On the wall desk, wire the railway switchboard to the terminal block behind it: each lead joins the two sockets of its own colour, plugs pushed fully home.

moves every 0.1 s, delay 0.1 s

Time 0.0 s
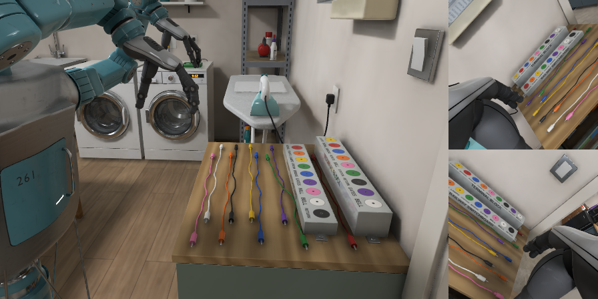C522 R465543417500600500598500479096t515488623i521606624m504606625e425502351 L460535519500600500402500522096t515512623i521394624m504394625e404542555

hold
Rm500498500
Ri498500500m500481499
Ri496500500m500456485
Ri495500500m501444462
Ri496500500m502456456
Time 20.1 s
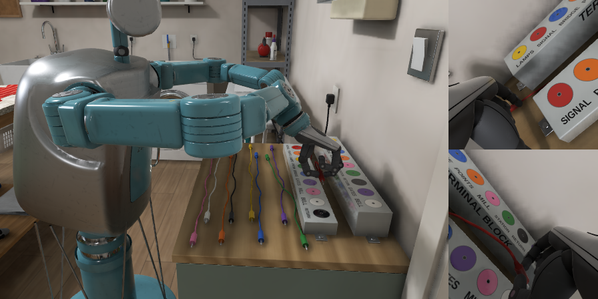C522 R554591426505598482599493492002t517534606i519557608m506545565e490539373 L557603522491600500401491508062t515506624i516401625m506456574e487549578

hold
L509496506509500496500t500494500i500508500
L518493513519500493500t500490499i500514494
L524495518526500491500t500488494i500514491
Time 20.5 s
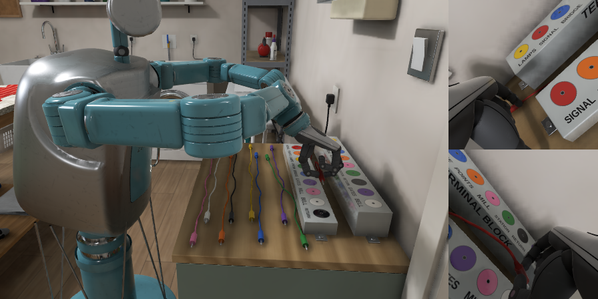C522 R554590426505598482599493492002t517534606i519557608m506545565e490539373 L559602524493600505401493507060t515505624i516402625m506456574e488548577

L526500520529500490500t499488488i500513484
L521505517526500491500t500488484i500510487e514498482
L514508512520501493500t501490487i501510492
L508506506512501495500t501488492i501510497
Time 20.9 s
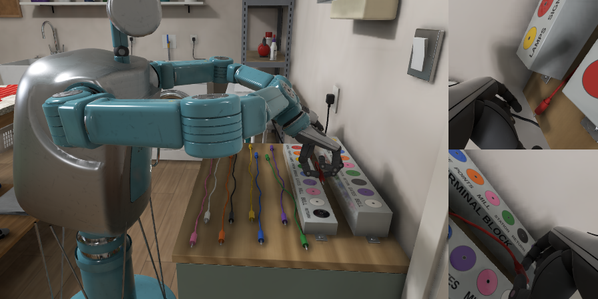C522 R554591426505598482599493492002t517534606i519557608m506545565e490539373 L569601533506591542400504507034t515488614i516422610m506456574e494547569

L503502502504500498500t501490497i501511500
Lt501489499i501505500
Lt501492500i500505500
Lt500502500i500501499
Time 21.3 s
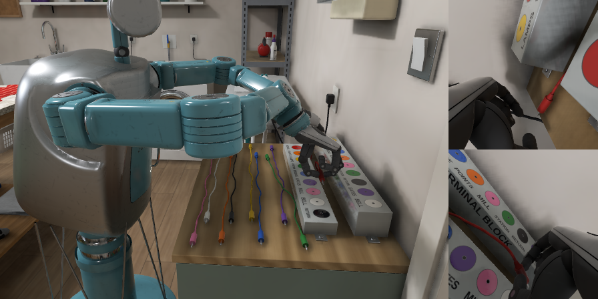C522 R554590426505598482599493492002t517534606i519557608m506545565e490539373 L572602535510586551401507508016t517476607i517433608m506456574e496547567

Lt499506500i500502500
Lt500501500
hold
Lt501496500i500501500
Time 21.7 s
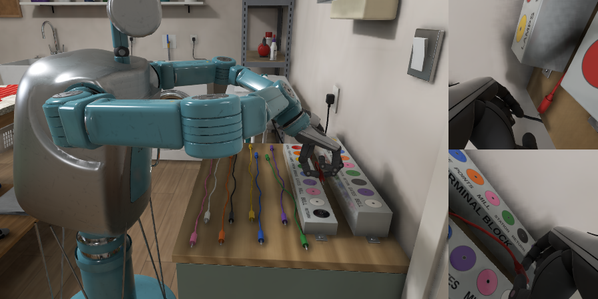C522 R554590426505598482599493492002t517534606i519557608m506545565e490539373 L572602535510586551401507508016t516477607i517434608m506456574e496547567

hold
Lt500498499i500504499m500500499
Li500501500m500500501
Li500502499m500500501
Lt500499500i500499500m500500501
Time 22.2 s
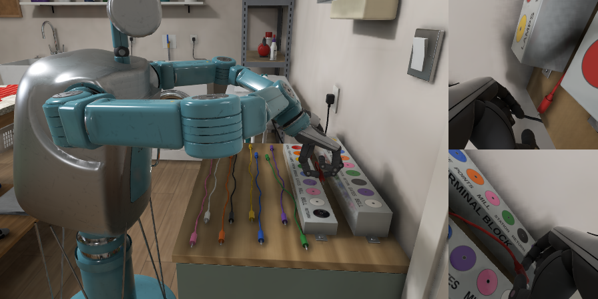C522 R554590426505598482599493492002t517534606i519557608m506545565e490539373 L572602535510586551401507508010t517472606i518436608m506457574e496547567

L500502498500501500500
L503509485500508500500
L507516474500514500500
L505517481501511500500
L502514493
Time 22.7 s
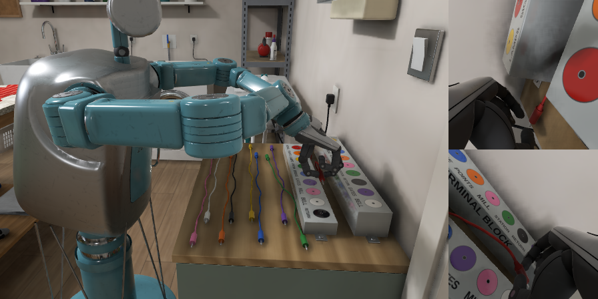C522 R554590426505598482599493492002t517534606i519557608m506545565e490539373 L573606529515586549402507518010t517471606i518436608m506457574e497549565

L500510499
L499508500
hold
hold
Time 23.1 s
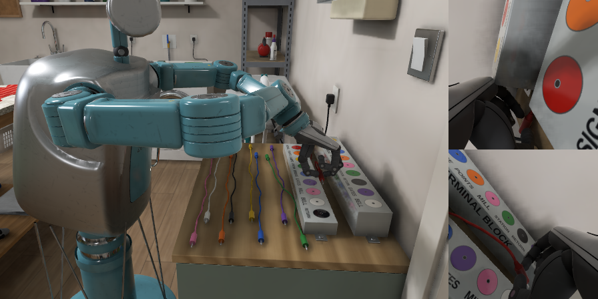C522 R553590426506598482599493492002t517534606i519557608m506545565e490539373 L574609527518586548403508522010t517471606i518436608m506457574e497551565

hold
hold
L499505500499501502500
L499504500497501503500
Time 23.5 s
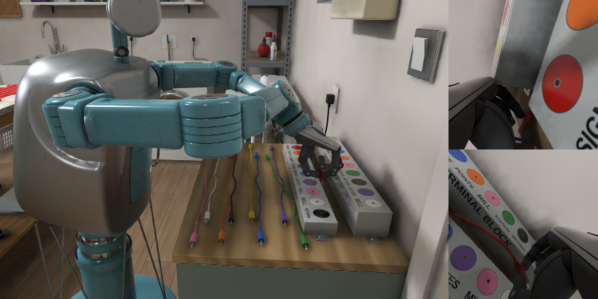C522 R553590426505598482599493492002t517534606i519557608m506545565e490539373 L574609527518586547403508522010t517471606i518436608m506457574e496551566

L500504501i499499500
L500503500
L500503500501500500500
Lt501500501i500501500
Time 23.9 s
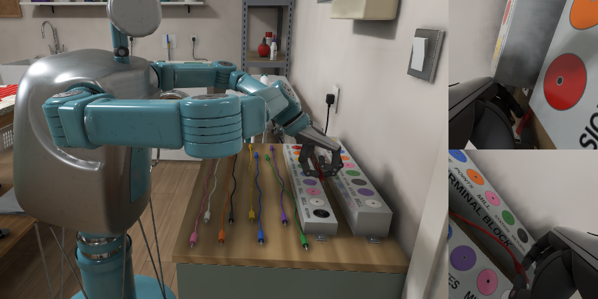C522 R554590426506598482599493492002t517534606i519557608m506545565e490539373 L574610527517588544403507522010t517471606i517435608m506457575e496551566

Li500501500
hold
Lt501498501i500503500
Lt501495500i501505500
hold
Lt501496500i501505500
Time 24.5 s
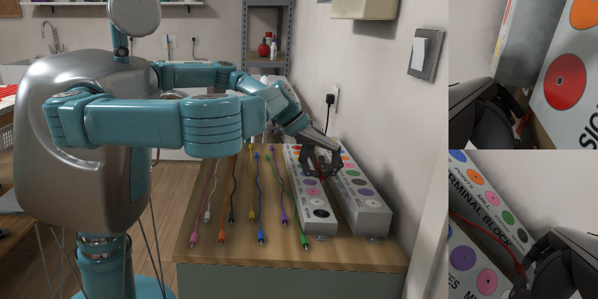C522 R553590426506598482599493492002t517534606i519557608m506545565e490539373 L574610527517588544403507522008t517470606i518437608m506457575e496551566

Li501505500
Li500505500
Lt501502500i500501499
Lt501500499i500502498m500500499
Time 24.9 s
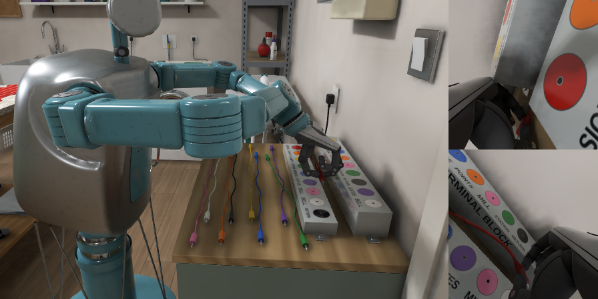C522 R554590426505598482599493492002t517534606i519557608m506545565e490539373 L574610527517588544403508522002t517466606i519442608m506457575e496551566

Lt501496498i501504497m500500497
Lt501494498i501506497
Lm500500497
Lt501494497i501507497m500500497
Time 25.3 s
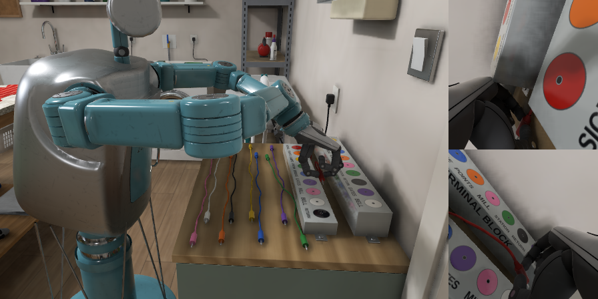C522 R554590426505598482599493492002t517534606i519557608m506545565e490539373 L574610527517588544403508522001t517466605i519443607m506457572e496552566

Lm500500497
Lm500500497
L499502500t501494498m500500497
L499499499
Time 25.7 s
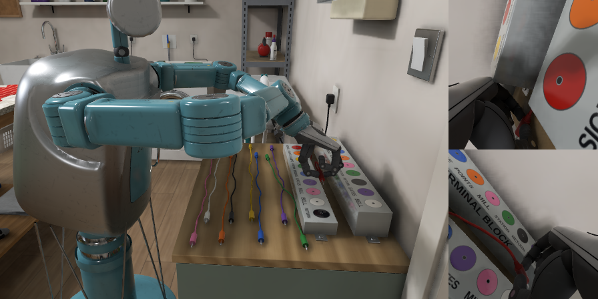C522 R554590426505598482599493492002t517534606i519557608m506545565e490539373 L574610527517588544403508522001t518465605i518443608m506456568e496552566

R499499501 L498494498m500500497
R491491505 L492487498e498490503
R482481509501500500500 L486482499500500500500m500500497
R475475515505501499500 L481478501494498499500t500496498i501505497m500499498
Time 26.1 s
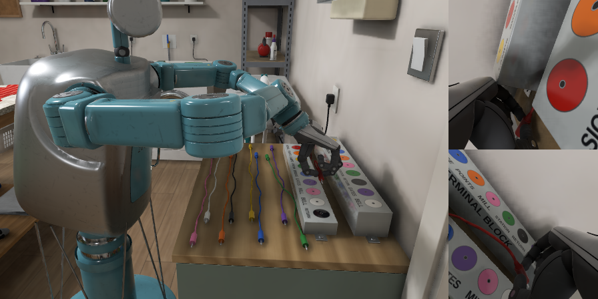C522 R552589427505598482599493492002t517534606i519557608m506545565e490538373 L573607526517588544403507523001t518466606i518443608m506456566e496550567

R474474521509503497500 L478477500488496499500t500498499i501503499
R474472529513504496500t499502499i500496497 L476473500483495499500i501504498
R476471536516505496500i500496498 L473472499479495498500t500497499
R481474544518506495500 L471470498475494497500t500496498i501505497
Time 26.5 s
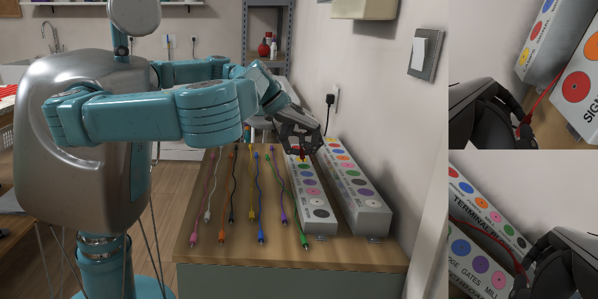C522 R542578436509599494599490488002t517534606i519557608m506545565e489534372 L563597526516594531402512516001t518466606i519443608m506456564e489546575

R489478551520506495500 L470469496472493498500i501506497
R500483556521506494500 L470469495471492498500t500495497m500499499
R511488557522507493500 L469469492470492497500t500494497i501507496e467496522
R523494555523507493500t500503499i501495497m500500499 L470470487469492497500e468497520
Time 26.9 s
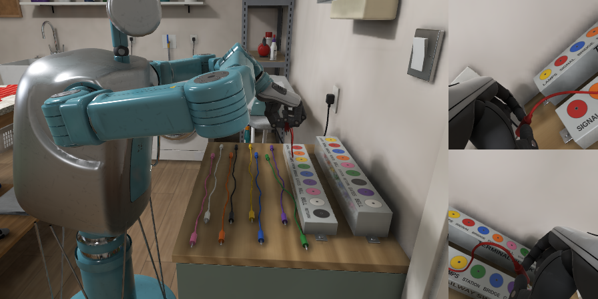C522 R538567462520595525596487474002t517534606i518557608m507545565e494534386 L549583522520597489402519498001t518466606i519443608m506455563e472545590

R532500551524507493500t500504498 L474473481468492497500t500493497i501508496e475500513
R542506543524507493500i501494496m500500498 L492488476469492497500e489506506
R547511535523507493500t500505497i501493496 L511504473469492497500
R550517525522507493500t501506497 L523518478470493498500
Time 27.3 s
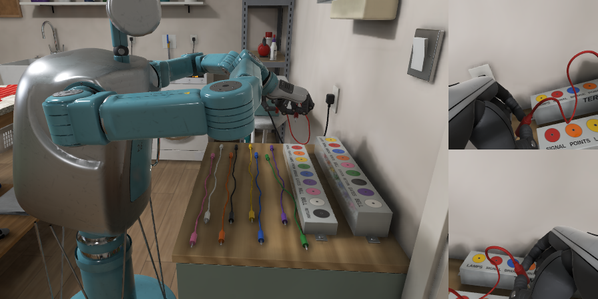C522 R551566481531581549592489462002t517534606i518557608m507545564e497541396 L541573514527585454404519479002t517466606i518443608m506455563e466546593

R549519518520506493500 L527523486472493497500
R544521511518506493500 L525526493475493497500
R540524506517505494500e499521516 L521527495478494497500
R533526503514504495500e498514513 L516526497482495498500
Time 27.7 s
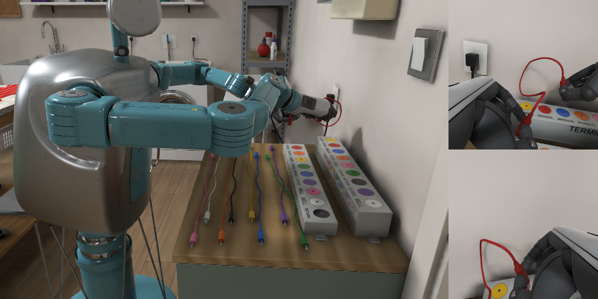C522 R571573491542561567587494451002t517534606i518557608m507545563e498553406 L552581506535559427408510463001t517466606i518443608m506455563e470555591

R526524500510503496500e498509512 L512523499486497499500
R517522498505502497500e498509510 L507519500493498499500t500495498i501506497
R509518498e499508507 L504515500t500497499i501504498
R504512499t500505497i501494496 L502509500m500501501
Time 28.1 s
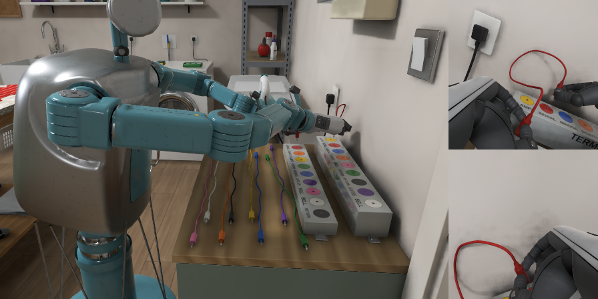C522 R583582492548547574585497447002t517534606i518557608m507545563e497558411 L557591504540542419409503458002t517466606i518443608m506455563e470564589

Rt500503499i501496498 L501504500m500501502
R500501500t500502499m500500501 L500501500
hold
Ri501497498m500500502
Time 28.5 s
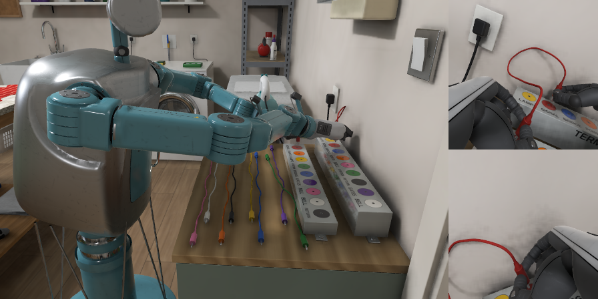C522 R583585492549547574584497446002t517534606i519557608m507545563e497559412 L558593505540542419410504457001t517466606i519443608m506456564e471565588

hold
R500501500501500500500
R501504503503500498500e501489504
R503507502505500497500e502478507 L500500500499500500500
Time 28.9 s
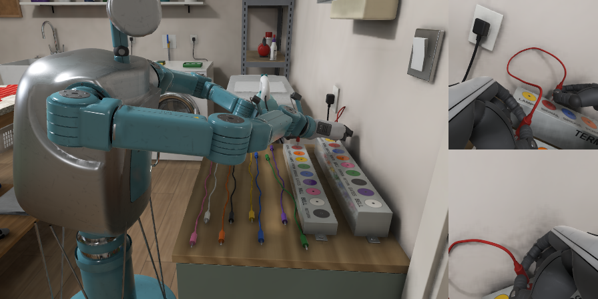C522 R583585492549547574584497446002t517534606i519557608m507545565e496559412 L558593505540542419410504457001t517466606i519443608m506456564e471565588

R504505499e502482506 L499502500496500499500
R502504498e501493503 L499505499494500497500
R500504500e500498502 L500505499495500498500
R500504501e500498502 L500504500e497509499
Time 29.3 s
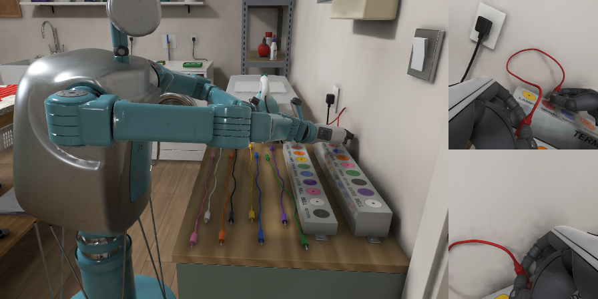C522 R585588492550542576584497446002t517534606i519557608m507545565e497553414 L558594504541538417410503457001t517466606i519443608m506456564e470568588

R500504500e500498502 L500503500e497508499
R500505500e500499502 L500504500e498507499
R500504500t500503498i500496498e500499502
Rt500504498i500495498m500500499 L500502500
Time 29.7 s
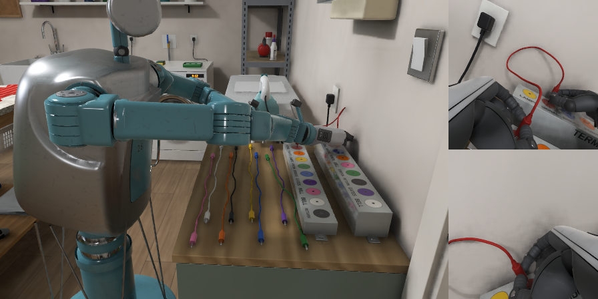C522 R585589492550542576584497446002t517534606i519557607m507545565e497552415 L558595504541536416410503457001t517466606i519443608m506456564e469571587

Ri500496498m500500498
Rt499502499i500497499m500500499
Rt500503498i501496498
R500500500i501497498m500500501
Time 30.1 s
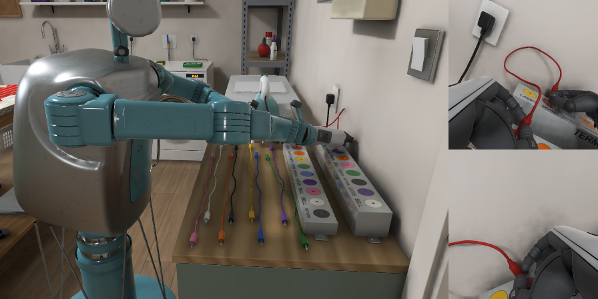C522 R585589492550542576584497446002t517534606i519557608m507545563e497552415 L557595504541536416410503457001t517466606i519443608m506456564e468571587

R500498500t500502499
R500495500i500497499e500502498 Li501505498m500500501
R500492500t499503499i500497499m500500501e501503497 Lt500496498i501505497m501500500
R500494500t501503499i500498500 Lt500497498i501504498
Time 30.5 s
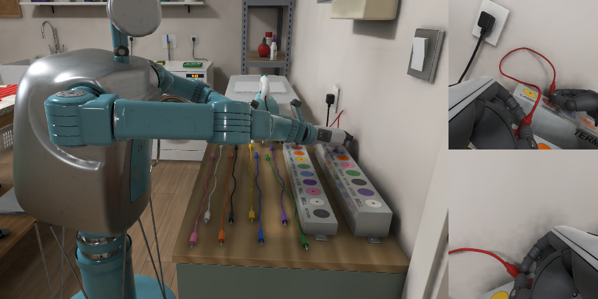C522 R584589493550542576584497446000t517535606i519555606m507545564e497552415 L557595504541536416410503457001t517466606i519443608m506456565e468571587

R501497500t501500501i500500502m500499509 Li500504498m500500499
Rt501503501i500497501m500499510 Lm499500500
Rt500503501
Rt500504501
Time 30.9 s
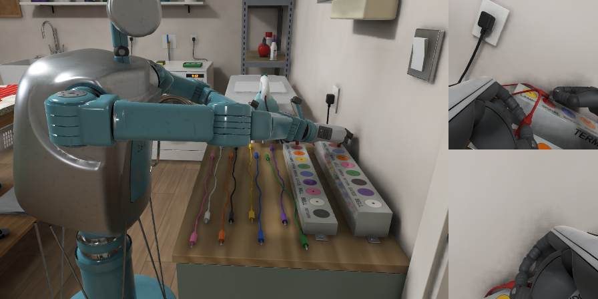C522 R585587492550542576584497446000t518538606i519553608m507543573e497552414 L557595504541536416410503457001t518466606i518443608m506456564e469571587

R499498499t500495500i499508500 L500499500
R496494496t500490501i498513500e501502490 L500496500
R494489491499499500500e501500482 L500488500
R491485487498498501500 L500477499
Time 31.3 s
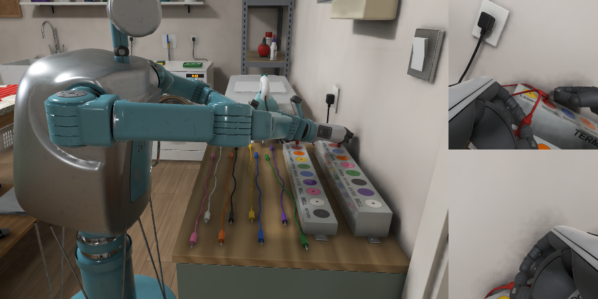C522 R584586492550542576584497446000t518535606i518558608m507544575e497552412 L558595504541536416410503457001t518466606i518443608m506456565e469571588

R488483485498496502500t500498499i500502500 L500469500501500499500
R485484483497495502500t500499499 L500466500503500498500
R482486480496495502500 L500464500507500497500
R479488478496494503500 L499462500510501496500
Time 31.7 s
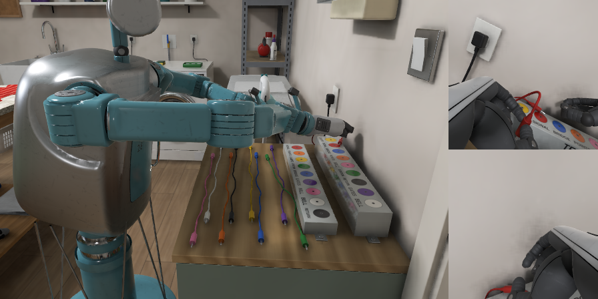C522 R579579486545546577587497451010t517530606i518565608m507544575e498547401 L558583504542537417410505457001t518466606i518443608m506456565e469565589

R476491477496493503500 L498459499512501494500
R474495477495493503500 L497457499514501493500e506478500
R474498477495493503500 L497456499516500493500e507476500
R473501478496494503500 L496455499517500493500e507477499
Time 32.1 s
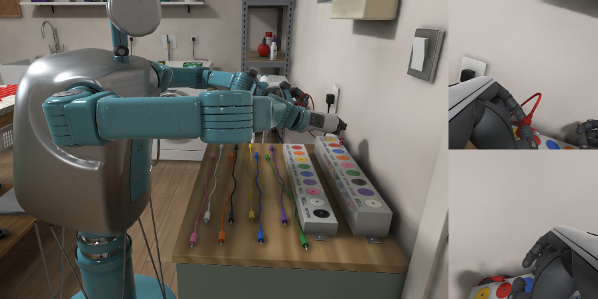C522 R568576476536552577591498459010t517529606i518565608m507544575e495540386 L557566504544547424410520460001t518466606i518443608m506456565e471556590

R474505480496494503500 L495454498517501492500e507478497
R475506482496494503500 L494453497518501492500
R477507483496495502500e489492479 L494453497518501492500
R480508485497496502500e490493482 L493454497518501492500
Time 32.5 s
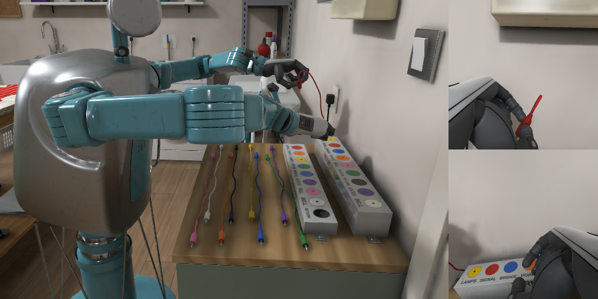C522 R556577467527558577594499467010t517529606i518565608m507544575e490536374 L555547504550560438414539468001t518466606i518443608m506456565e475546588

R483507488498497501500 L491455496518501492500
R487506491499498501500 L490457496518500492500
R491505494 L489458495518500492500
L489460494517501492500
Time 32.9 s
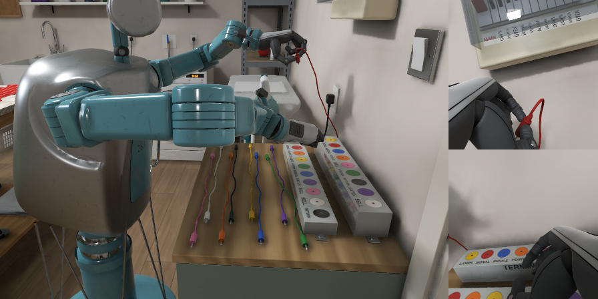C522 R549580462523561576596500471010t517529606i518565608m507544575e487535368 L552528503557568454419556482001t518466606i518443608m506456565e479537585

R499500499e500500501 L489462494515501493500e504475490
L489465494513501494500
L489468494512500494500
L490471494510500495500
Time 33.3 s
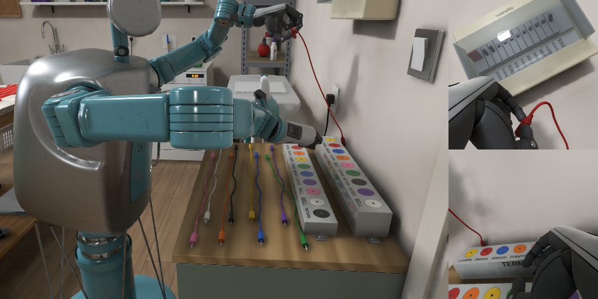C522 R547581461523561576596500471010t517529606i518565608m507544575e486535367 L547512501564570469426567497001t517466606i518443608m506456565e481526580

L492475495507500497500
L493478495
L494482496501500499500
L496486497
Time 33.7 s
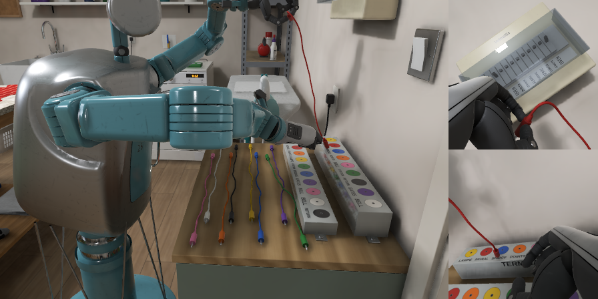C522 R547581461523561576596500471010t517529606i518565608m507544575e486535367 L543501499568570477429570505001t517466606i518443608m506456565e482520576

L498491498
L499496499
hold
hold
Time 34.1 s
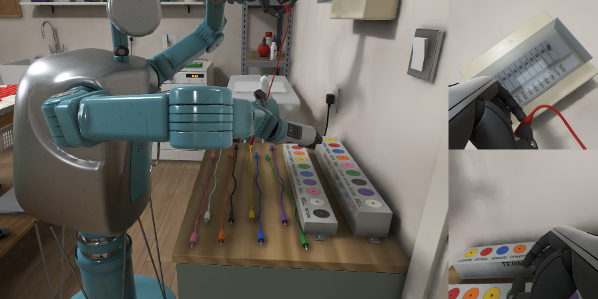C522 R547581461523561576596500471010t517529606i518565608m507544575e486535367 L542496499568570477430571505001t517466606i518443608m506456565e482517574

hold
hold
hold
hold
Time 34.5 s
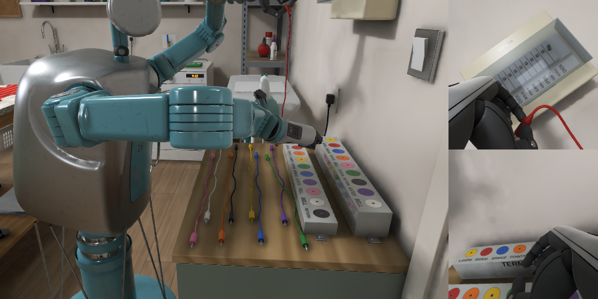C522 R547581461523561576596500471010t517529606i518565608m507544575e486535367 L542496499568569477430571505001t517466606i518443608m506456565e482517574

hold
hold
hold
hold
